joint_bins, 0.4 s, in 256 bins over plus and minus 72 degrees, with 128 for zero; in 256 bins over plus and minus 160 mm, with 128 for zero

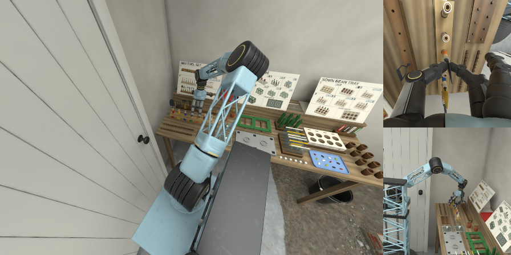R joints 101 49 47 94 -36 61 -143, 302 -641 165, -1 12 -99, -18 98 12, 0, tips 0 -11 174, 30 94 176, 0 12 178, -30 94 176. Torso joints 564. Base. Head -63 49. Camera -25 133 873, 30 -59 -75, -89 -45 0

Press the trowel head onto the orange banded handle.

128 128 128 128 128 128 128 34 128 118 130 128 145 118 128 136 129 128 144 119 128 128 128 128 128 128
